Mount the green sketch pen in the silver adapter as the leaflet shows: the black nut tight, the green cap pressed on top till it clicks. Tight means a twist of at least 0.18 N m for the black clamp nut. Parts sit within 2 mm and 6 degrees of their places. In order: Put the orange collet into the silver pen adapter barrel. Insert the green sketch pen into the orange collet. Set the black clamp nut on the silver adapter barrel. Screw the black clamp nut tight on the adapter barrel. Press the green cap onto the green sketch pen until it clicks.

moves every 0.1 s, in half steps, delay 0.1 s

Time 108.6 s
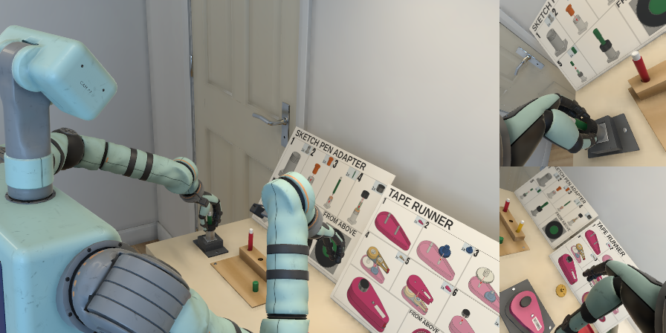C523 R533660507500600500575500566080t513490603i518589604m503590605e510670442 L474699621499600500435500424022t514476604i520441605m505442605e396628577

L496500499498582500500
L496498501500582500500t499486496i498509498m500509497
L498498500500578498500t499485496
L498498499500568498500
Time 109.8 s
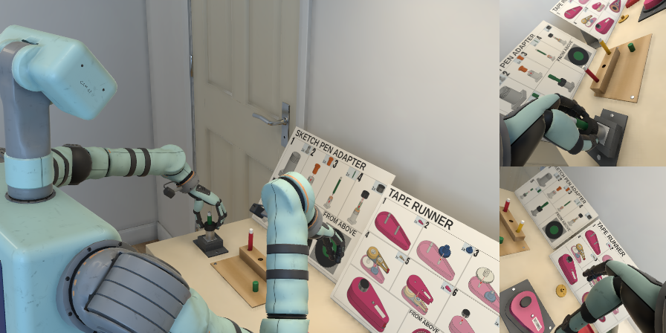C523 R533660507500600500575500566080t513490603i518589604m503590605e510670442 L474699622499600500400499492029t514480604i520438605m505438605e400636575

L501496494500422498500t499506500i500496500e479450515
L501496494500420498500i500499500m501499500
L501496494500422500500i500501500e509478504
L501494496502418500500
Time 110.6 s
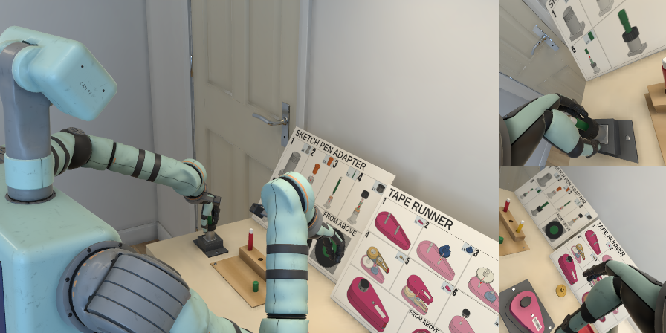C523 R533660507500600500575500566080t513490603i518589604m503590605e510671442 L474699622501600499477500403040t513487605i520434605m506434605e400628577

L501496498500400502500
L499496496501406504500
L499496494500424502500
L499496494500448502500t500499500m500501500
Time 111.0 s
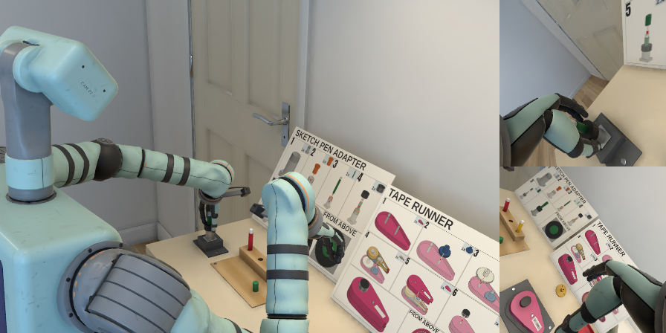C523 R533660507500600500575500566080t513490603i518589604m503590605e510671442 L475699623501600500546500411040t513487605i520434605m506434605e418632571

L496498493500474502500t500493499i500503499m500503499
L496498493500492502500t500499500i500501500m500501500
Lt500496500i500502500m500502500
L497496497t501488498i499507500m499507499
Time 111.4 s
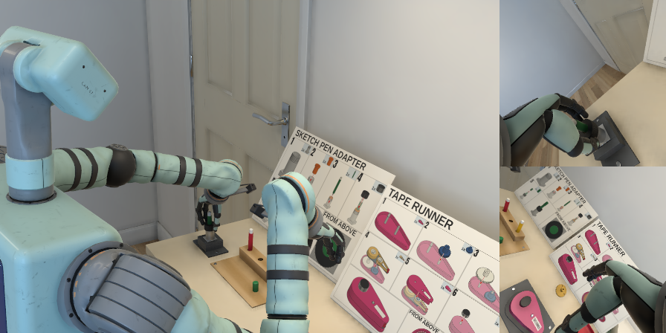C523 R533660507500600500575500566080t513490603i518589604m503590605e510671442 L475699622500600501560500420036t513484604i520436605m506435605e426634566

Lt500501500i500500501m499500500
Lt499503500i501500500m500500501
Lt499507501i500498500m500498501
Lt500503500
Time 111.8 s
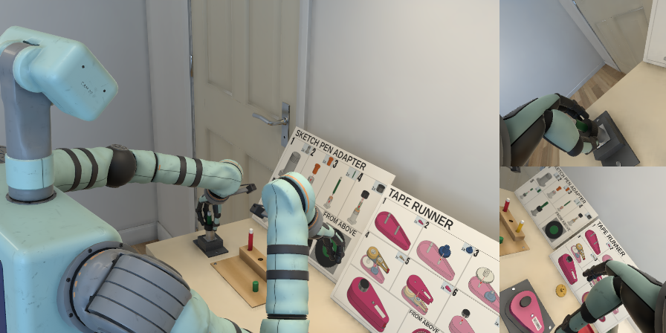C523 R533660507500600500575500566080t513490603i518589604m503590605e510671442 L475699622500600501560501420033t513483604i520438605m505437605e426634566

Lt500501500
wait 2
L499496494
Lt500496500i500504500m500505500
L499496494t500495500i500505500m500506500
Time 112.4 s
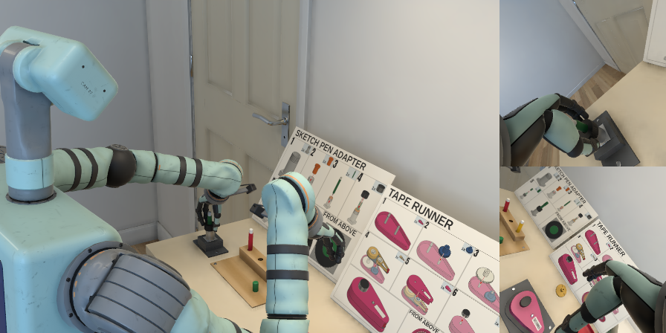C523 R533660507500600500575500566080t513490603i518589604m503590605e510671442 L475699622500600501560501420035t513484604i520437605m505437606e426634566

Li500505500m500506500
Lt500496500i500504500
Lt500498500i500502500m500502499
Lt501485496i499507498m500508497
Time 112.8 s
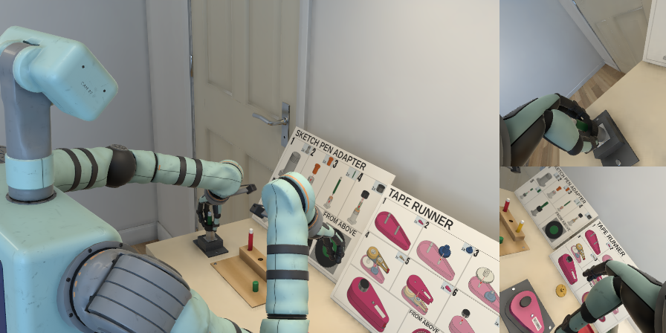C523 R533660507500600500575500566080t513490603i518589604m503590605e510671442 L475699622500600501560501420026t513481604i520442606m505442606e426634566

Lt502475491i499512496m500513494
Lt502475491i499512496
Li499512496m500513495
Lt502478493i498511497m499512496
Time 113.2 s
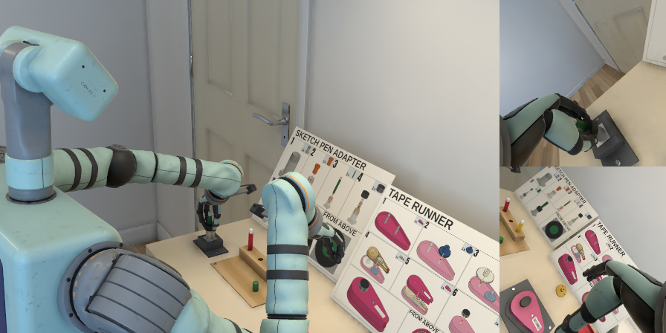C523 R533660507500600500575500566080t513490603i518589604m503590605e510671442 L475699622500600501560501420022t513478604i520443605m505444605e426634566

Lt502481494i498510497m499511496
Lt501483495i498508498m500509497
Lt501486496i499507498m500508497
L497496497500508500500t501489497i499505499m500506498
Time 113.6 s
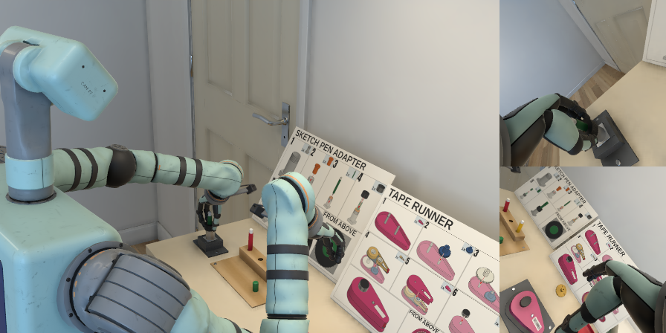C523 R533660507500600500575500566080t513490603i518589604m503590605e510671442 L475699622500600501560501420022t513478604i520443605m505444605e426634566

L497496497500530500500t501490498
L498498499500556500500t501491498
L496498499498580500500t500488497i499506499e422482537
L496500499498596499500t500487497
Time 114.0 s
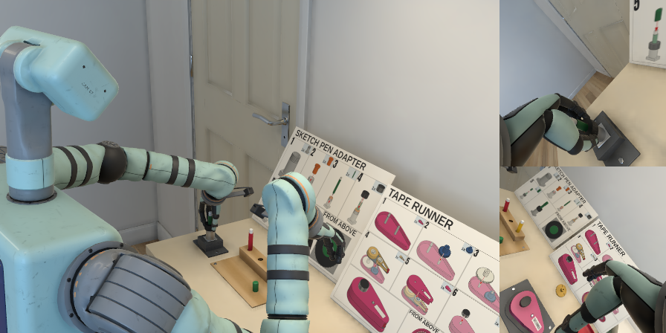C523 R533660507500600500575500566080t513490603i518589604m503590605e510671442 L475699622500600501541501409023t514479604i520443605m505444605e418633571

L496500499498602499500t500485496i499507498m500507497
L498500499500602500500
L498502499500602500500t499486496m501507498e443488511
L497502497498600499500t499485496i499508498
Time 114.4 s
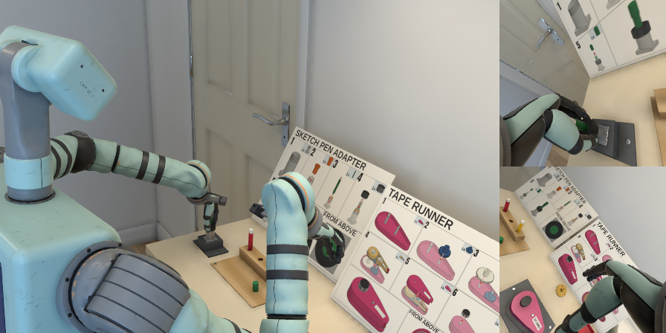C523 R533660507500600500575500566080t513490603i518589604m503590605e510671442 L474700622499600500468500405022t514479604i520443605m504444605e401629577

L497500497498592499500t499484496i499509498m500508498
L498500499498584499500m500509497
L498500500500584500500t499485496
L498500500500584500500t499486496i499509498
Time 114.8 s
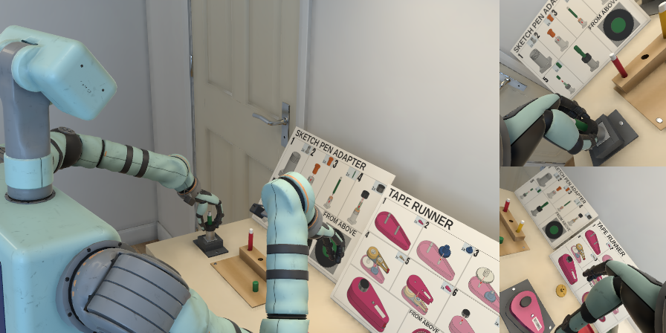C523 R533660507500600500575500566080t513490603i518589604m503590605e510670442 L474700622499600500415499448022t514478604i520443605m505443605e394628578

L498500499500580498500t498487496i499508498m500507497
L497500497498570499500t496488497i499507498m500506498
L497500495498544499500
Lt493488497
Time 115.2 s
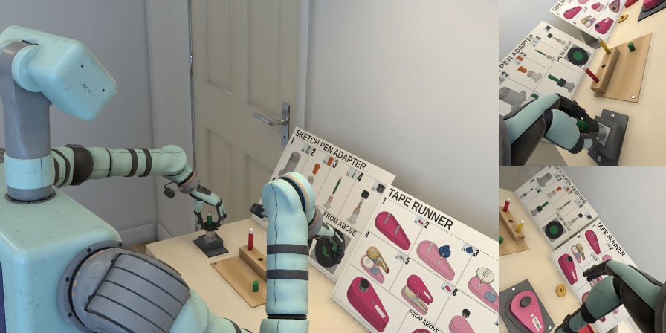C523 R533660507500600500575500566080t513490603i518589604m503590605e510670442 L474700623500600501400500504022t517478604i520442605m505444605e403637574

L497500495500488500500t493487496i500509498
L497500495500468502500t495489497i500507498m500505498
L497498495500474500500t498495499i500503499m500502499
L497498497t502500500i499499500m500501500
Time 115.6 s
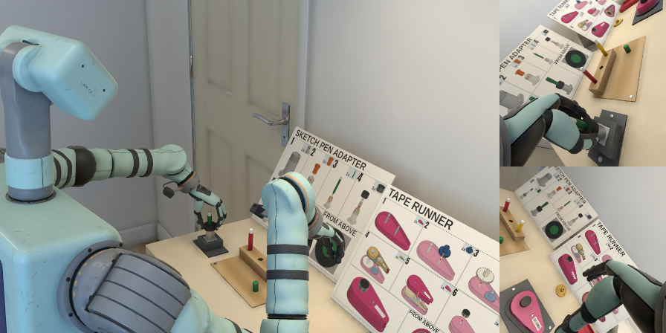C523 R533660507500600500575500566080t513490603i518589604m503590605e510671442 L474700622500600501400500499022t516478604i520443605m505444605e401637575

L498496499t502501500i499499500m500499500
L498494499500498500500t501502500i499498500m500499500
L497494497500482500500t500502500i500498500m500498500
L497496497500464500500t500505500i500496500m500495500
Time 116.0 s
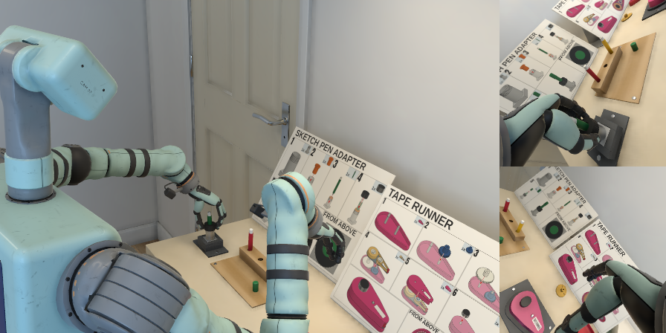C523 R533661507500600500575500566080t513490603i518589604m503590605e510671442 L474699622500600500400500494026t517480604i520440605m505443605e399636575

L499496496500444502500t498507500i500493500m500491500e480462511
L499494496500428500500t497506500i500495500
L499494494500432498500m501496500
L501496494500444498500t497498500i501501500m501502500
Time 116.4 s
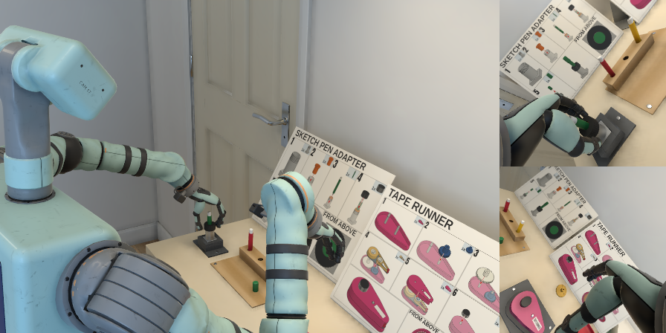C523 R532660507500600500575500566080t513490603i518589604m503590605e510671442 L474699623499600500410499456039t516486604i519434605m505435605e394629577

L501496496500464500500t498496500i500501500m501502500
Lt499489499i500504500m500504499
L500496498502496500500t500499500i500503500m500502500
Lt500502500m500501500
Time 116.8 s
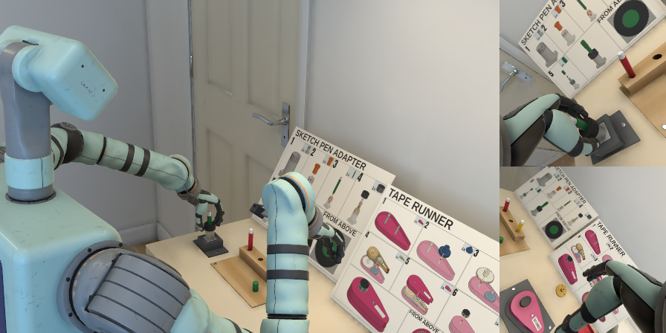C523 R533660507500600500575500566080t513490603i518589604m503590605e510671442 L474699622500600500426500433034t513482604i520435605m506436605e395625578

L499496496500500500500
Lt500502500
hold
hold
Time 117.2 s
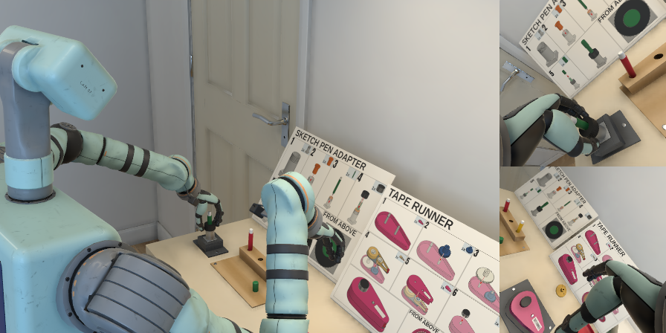C523 R533660507500600500575500566080t513490603i518589604m503590605e510671442 L474699622500600500426500433034t513484604i520437605m506437605e395625578

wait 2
L501494496t500498500i500503500m500503500
Lt500496500i500505500m500505500
Lt500496500i500505500m500505500
Lt500496500i500505500m500505500
Lt500496500i500501500m500503500
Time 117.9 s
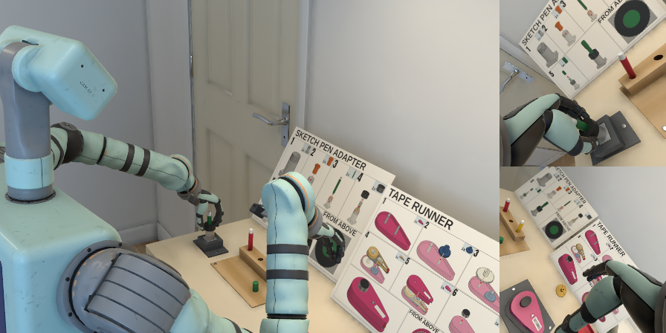C523 R533660507500600500575500566080t513490603i518589604m503590605e510671442 L474699622500600500426500433027t513481604i520441605m506442605e395625578

Lt500495499i500503499m500503499
Lt501483495i499509497m499508496
Lt503473490i498514495m499513494
Lt502476491i498512496m499511495
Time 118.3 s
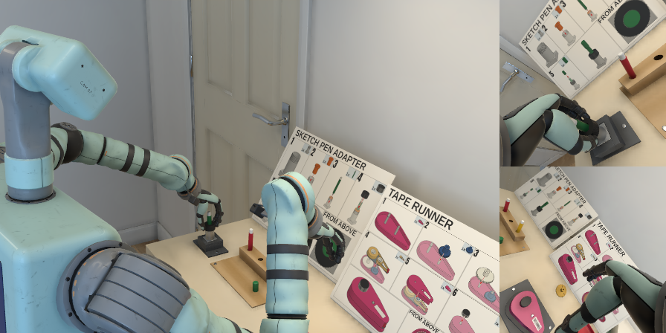C523 R533660507500600500575500566080t513490603i518589604m503590605e510671442 L474699622500600500426500433023t513479604i520443605m505444605e395625578

Lt502477492i498513497m500511496
hold
Lt502480493i498512497
Lt502483495i498510497m500509497
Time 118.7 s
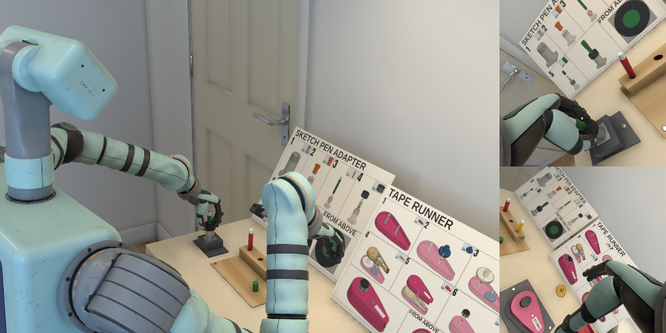C523 R533660507500600500575500566080t513490603i518589604m503590605e510671442 L474699622500600500426500433022t513478604i520443605m505444605e395625578

L500496498500504500500i498511497
L499496496500524500500t502479493i498513496m500511496
L499498496500546500500t502478492
L498498499500558500500
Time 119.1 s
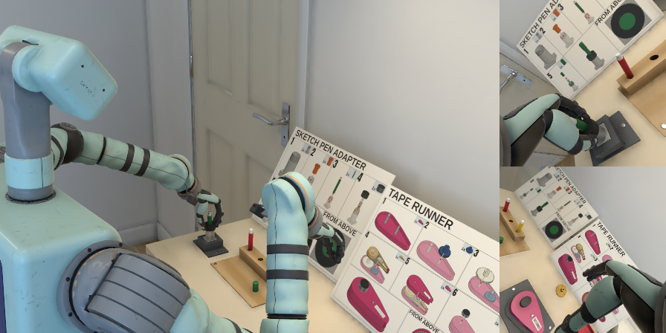C523 R533660507500600500575500566080t513490603i518589604m503590605e510671442 L474699622500600500421500439022t513478604i520443605m505444605e395625578

L497500497500560500500t500477492m500511496
L499500496500554500500t497476491i498514495
L499502494500546500500t494476491i498515495
L498502492500528500500
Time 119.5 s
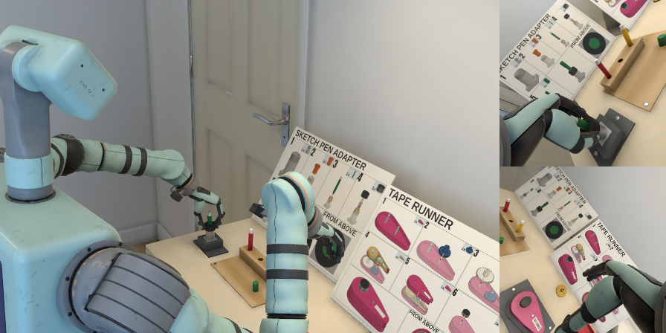C523 R533660507500600500575500566080t513490603i518589604m503590605e510671442 L474699623500600500403500475021t520478604i519442605m505446605e396632577

Lt492476491
Lt491475490i499516495m501511495
L498502492500502502500t494481494i500512497m500508497
Lt497494499i500504499m500503499
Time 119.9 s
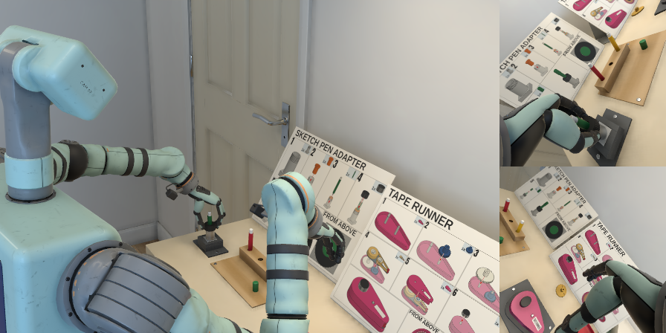C523 R533660507500600500575500566080t513490603i518589604m503590605e510671442 L474699623501600500401501486021t520477604i519442605m504446605e398635576

Lt500501500i500499500m500499500
Lt500501500i499499500
L499500494t500502500i500498500m500498500
Lt499502500i500498500m500497500
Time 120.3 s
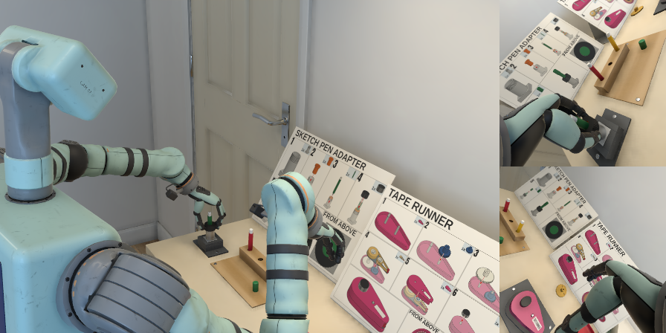C523 R533660507500600500575500566080t513490603i518589604m503590605e510671442 L474700623501600500401501487024t521479604i519440605m504445604e398635576

Lt498506500i500495500m500493500
Lt495507500i500495500m501491500
Lt495505501i501497500
Lt495502501i501500500m501497501
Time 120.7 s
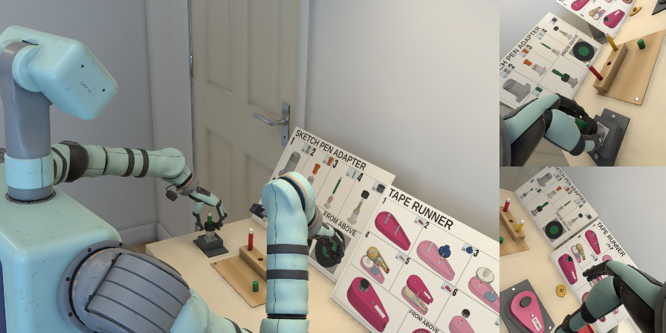C523 R533660507500600500575500566080t513490603i518589604m503590605e510671442 L474700622500600500401500487034t519484604i519436605m504438605e398635576

L500494498
L499482496t498500500
L499466496
L499452496t499500500
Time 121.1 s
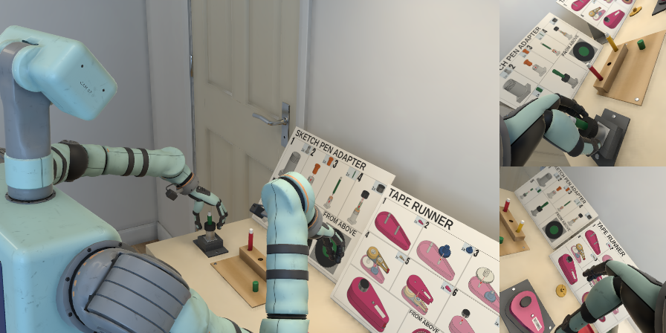C523 R533660507500600500575500566080t513490603i518589604m503590605e510671442 L474699622500600500401500487038t514486605i520435605m505435606e397634576

L501444494t499503500i500498500m501498500
L505448485t499506500i500494500m501494500
L511454477m500495500
L514466472
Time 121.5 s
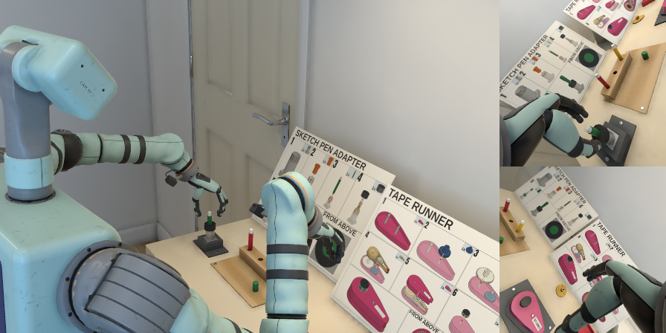C523 R533660507500600500575500566080t513490603i518589604m503590605e510671442 L475689621500600500401500487043t513488605i520433605m506433606e394628578

L513476474e500480502
L507486484
hold
hold
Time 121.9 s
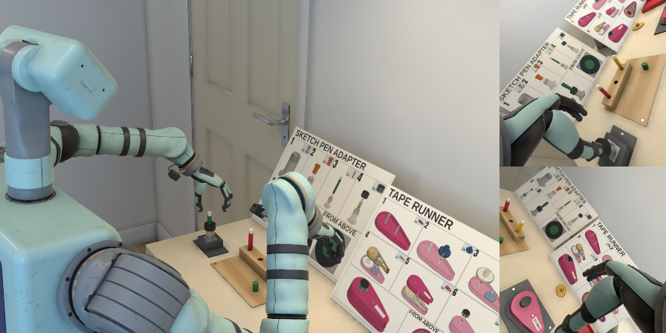C523 R533660507500600500575500566080t513490603i518589604m503590605e510670442 L477684617500600500401500487049t512491605i520430605m505430606e393624578

L499496496
hold
Lt500503500i499497500m500504498
Lt500508501i497491501m499516491
Lt500514500i495485500m499531473
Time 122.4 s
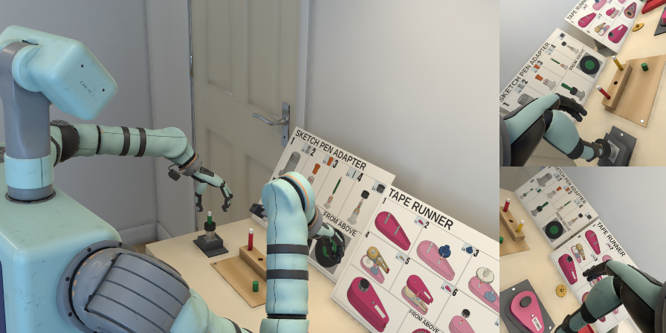C523 R533660507500600500575500566080t513490603i518589604m503590605e510670442 L477684617500600500401500487050t512493605i519428606m505432604e393624578

Lt501515498i495487498m500528466
Lt501511498i496491498m501516469
Lt500506498
hold
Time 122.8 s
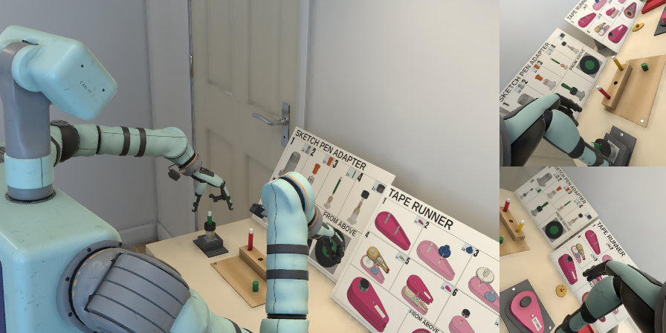C523 R533660507500600500575500566080t513490603i518589604m503590605e510670442 L477684617500600500401500487059t513509604i514412604m505463567e393624578

Lm500500497
hold
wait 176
L506502480507510496500t500490502i499510502
L512508462513522493500t500484502i499515502
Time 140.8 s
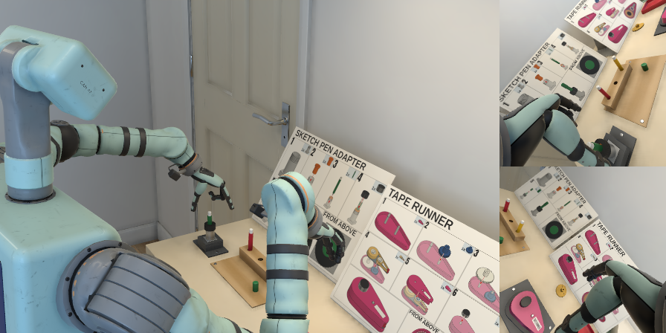C523 R533660507500600500575500566080t513490603i518589604m503590605e510670442 L477684617500600500401500487060t512510603i513411604m505464563e393624578

L513510452517528492500t500484501i500515501
L514512447519530492500t500488500i500511500
L516512447518530490500t500490500i500509500
L518514446518530490500t500487500i500511500
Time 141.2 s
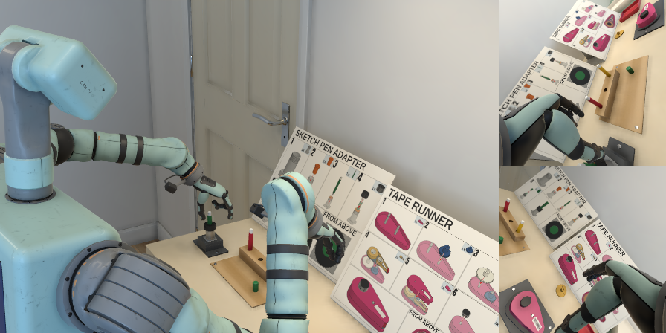C523 R533660507500600500575500566080t513490603i518589604m503590605e510670442 L480687608507599511400506507035t512494605i513428606m505464563e389626578

L519514448519530492500t500489500i500511500
L517512449519532492500t501492499i501507499m500500499
L514514447518532490500t500501500i500503500m500499500
L514514447518530490500t500501500i500502500m500499500
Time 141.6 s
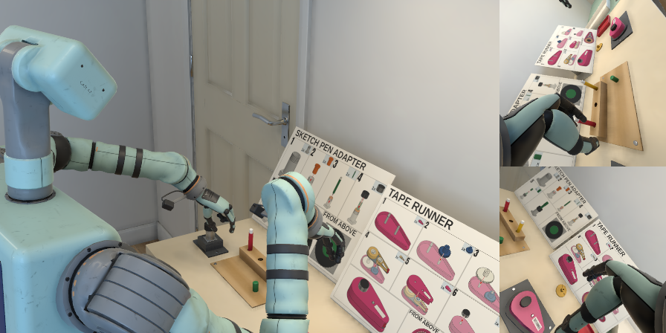C523 R533660507500600500575500566080t513490603i518589604m503590605e510670442 L485690598518596523405510531017t513481605i513440606m505464562e388631577

L516514447518530490500t501490498i501513497m500500499
L516514447519530492500t500498500i500501500m500501500e507520494
L517514449519532492500e509520494
L517514449518532490500m500500501
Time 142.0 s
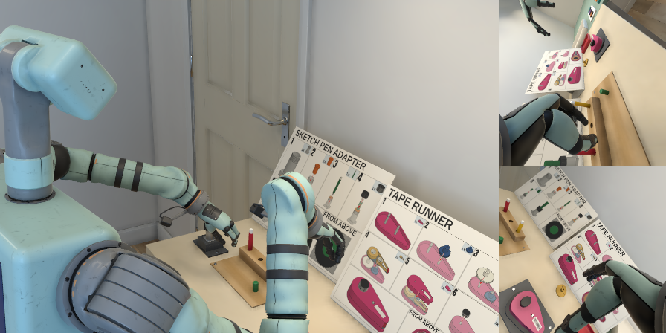C523 R533660507500600500575500566080t513490603i518589604m503590605e510670442 L488694587531590530416511553009t513477604i514447604m505463562e388635576

L515514449518530490500
L515514449519530492500
L515514449519530492500
L517514449518530490500
